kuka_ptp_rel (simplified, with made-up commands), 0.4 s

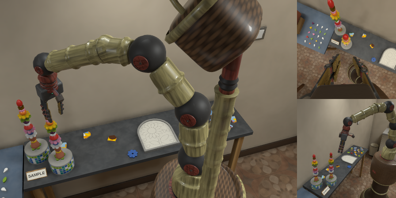R joints 4 8 23 83 -5 57 28, 652 -62 1188, 16 -9 -98, -49 -87 0, 45. Torso joints 265. Base. Camera -21 705 2047, 24 -73 -64, -95 -30 -1

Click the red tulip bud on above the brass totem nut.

PTP_REL {A1 -1.56, A2 -3.89, A3 1.42, A4 4.22, A5 -1.99, A6 -3.48, A7 2.78}
GRIP(70.3)
